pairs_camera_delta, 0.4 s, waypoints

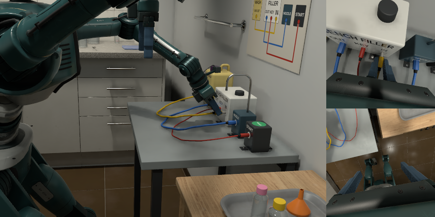R -45 -150 861, -4 95 31, 17 31 -94, 110. L 205 9 1282, 54 76 36, 19 31 -93, 14. Base. Camera 452, 4 -95 -31

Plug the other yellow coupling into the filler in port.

L: position x=+11 y=+0 z=+1 rotation rx=+0.0 ry=+0.1 rz=+0.0 grip=-14 | base forward=+0 left=+0 turn_left=+0.0
